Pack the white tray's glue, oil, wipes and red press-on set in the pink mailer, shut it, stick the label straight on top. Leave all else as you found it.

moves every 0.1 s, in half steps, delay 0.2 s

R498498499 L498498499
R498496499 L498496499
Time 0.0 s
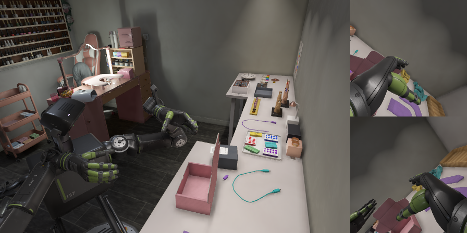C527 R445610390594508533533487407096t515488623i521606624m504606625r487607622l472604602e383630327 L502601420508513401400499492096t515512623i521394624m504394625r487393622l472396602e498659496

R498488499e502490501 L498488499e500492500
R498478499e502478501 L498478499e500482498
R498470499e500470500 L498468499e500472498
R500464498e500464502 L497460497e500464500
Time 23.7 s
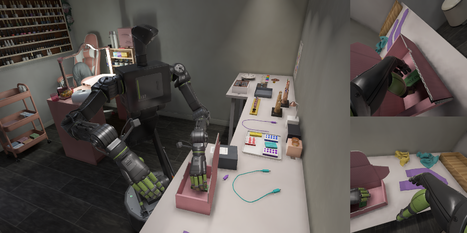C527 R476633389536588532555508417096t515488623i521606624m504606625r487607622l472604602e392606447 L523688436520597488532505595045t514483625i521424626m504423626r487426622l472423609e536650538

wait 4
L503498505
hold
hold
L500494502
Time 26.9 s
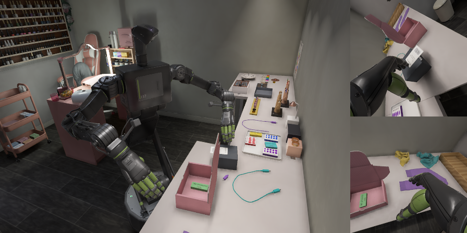C527 R476633389536588532555508417096t515488623i521606624m504606625r487607622l472604602e392606447 L572666506521597486536505593094t515508624i521399625m504399626r488398621l472402605e565630607

L587512551
L587516551499500496500e496498509
L584524549
L578532547
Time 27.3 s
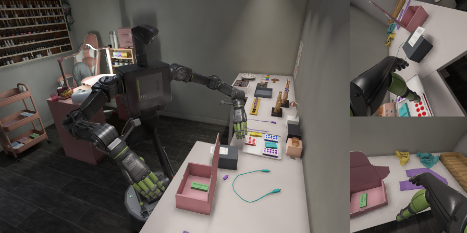C527 R476632389536588532555508417096t515488623i521606624m504606625r487607622l472604602e392606447 L593668516524596486536505593094t515508624i521399625m504399626r488398621l472402605e566623615

L558542533
L532548519501500498500
L513532509
hold
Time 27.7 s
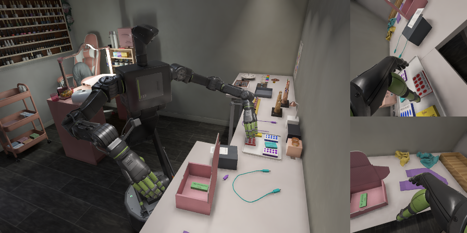C527 R476632390536588532555508417096t515488623i521606624m504606625r487607622l472604602e392606447 L610676525525596485536505593094t515508624i521399625m504399626r488398621l472402605e565627614

hold
L496498501
hold
hold
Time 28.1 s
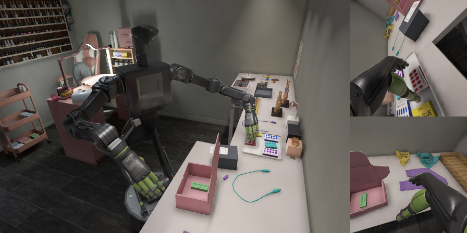C527 R476632389536588532555508417096t515488623i521606624m504606625r487607622l472604602e392606447 L612680526526596486536504593094t515508624i521399625m504399626r488398621l472402605e564629613

L496496499
hold
hold
hold
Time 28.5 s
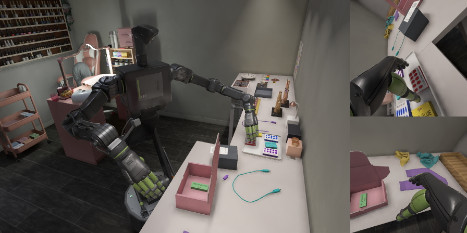C527 R476632389536588532555508417096t515488623i521606624m504606625r487607622l472604602e392606447 L612680526526596486536504593094t515508624i521399625m504399626r488398621l472402605e564629613

L498522499
L495544497500502500500
L495538497
L498518500
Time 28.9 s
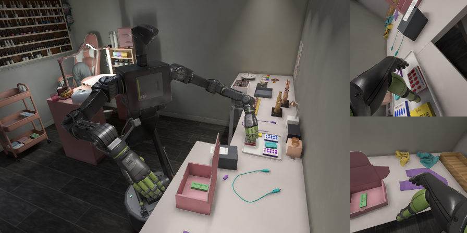C527 R476632390536588532555508417096t515488623i521606624m504606625r487607622l472604602e392606447 L611684526526596486536504593094t515508624i521399625m504399626r488398621l472402605e564630612

hold
L496500501
Lt500495500i500505500m500504500r500505500l500505502
hold
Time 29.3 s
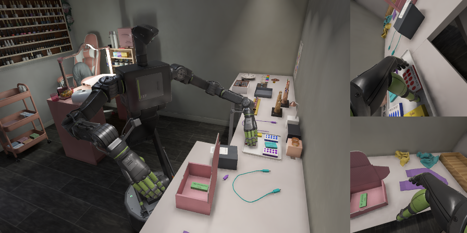C527 R476632390536588532555508417096t515488623i521606624m504606625r487607622l472604602e392606447 L611688526526596486536504593094t515508624i521399625m504399626r488398621l472402605e562633610

Lt500495500i500505500m500504500r500505500l500505502
Lt500496500i500505500m500504500r500505500l500506501
Lt500495500i500505500m500504500r500506500l499505501
Lt500495500i500505500m500504500r500506500l499503500
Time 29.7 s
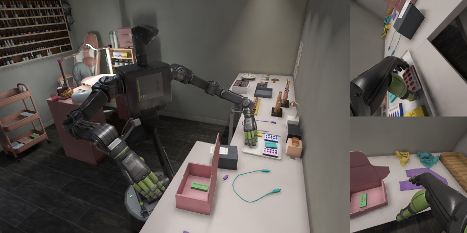C527 R476632389536588532555508417096t515488623i521606624m504606625r487607622l472604602e392606447 L611688526526596486536504593083t515502624i521405625m504403626r488403621l473410609e562633610

Lt500498500i500505500m500505500r500506500l499499499
Lt500501500i501500500m500505500r500505500l499497498
Li500499500m500505500r500505500l499496498
Lt500496500i500502500m500499499r500503500l499495498
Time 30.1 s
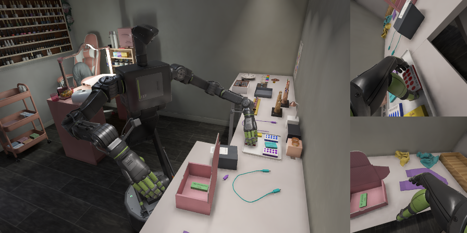C527 R476632390536588532555508417096t515488623i521606624m504606625r487607622l472604602e392606447 L611688526526596486536504593077t515500624i521409625m504408626r488411621l473418611e562633610

Lt500490501i500505501m500499500
Lt500486501i500507501m500501500
L499496502t500487501m500504500
L499490502i499508500
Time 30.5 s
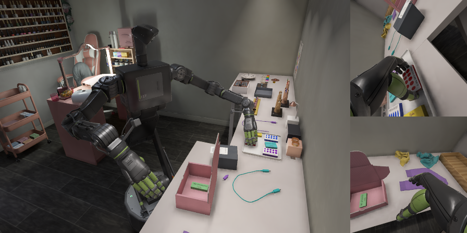C527 R476632390536588532555508417096t515488623i521606624m504606625r487607622l472604602e392606447 L611688526526596486536504593076t515499624i521409625m504408625r488415621l473417611e562633610

L498480500
L498460500
L498448500i500508500
L498462500
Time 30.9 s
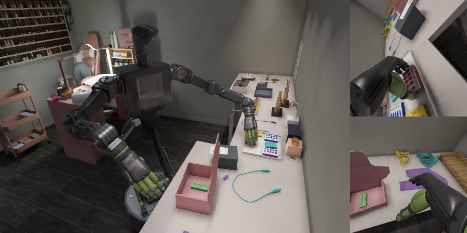C527 R476632389536588532555508417096t515488623i521606624m504606625r487607622l472604602e392606447 L611686526526596486537504593075t515498625i521409625m504408625r488415621l473416611e563632611

L496486501
hold
hold
L484470494
L465442482
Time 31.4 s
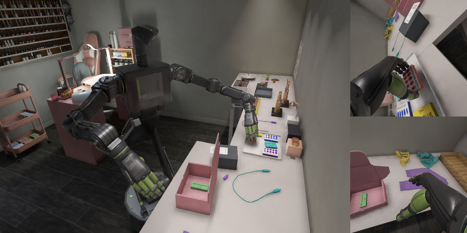C527 R476632389536588532555508417096t515488623i521606624m504606625r487607622l472604602e392606447 L611680526526596486537504593075t515498625i521409625m504408625r488415621l473416611e564629612

L440444467
L419460456500498500500
L409470450
L407476449500500502500
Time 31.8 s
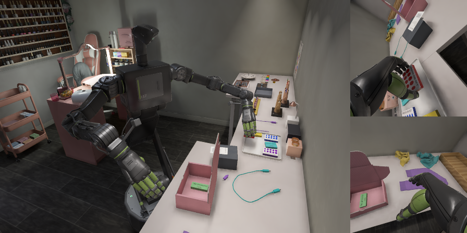C527 R476632390536588532555508417096t515488623i521606624m504606625r487607622l472604602e392606447 L604671522526596486537504593075t515498625i521409625m504408625r488415621l473416611e565625614

L406482447
L406484447501502504500
L404484448501502506500
L406486447501502506500
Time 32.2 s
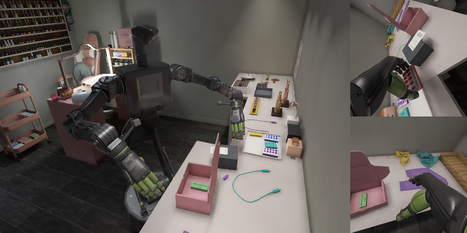C527 R476632389536588532555508417096t515488623i521606624m504606625r487607622l472604602e393606447 L584666510525596486536504593075t515498625i521409625m504408625r488415621l473416611e566626611

L406490447503502505500
L406492447505502505500
L407492443
L411494440502500500500
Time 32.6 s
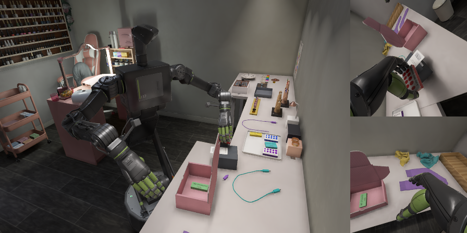C527 R476632389536588532555508417096t515488623i521606624m504606625r487607622l472604602e392606447 L563664499521597488537503593075t515498625i521409625m504408625r488415621l473416611e566635599

L416494434501498498500
L424494426499496496500
L438494417494496493500
L451494409492496494500
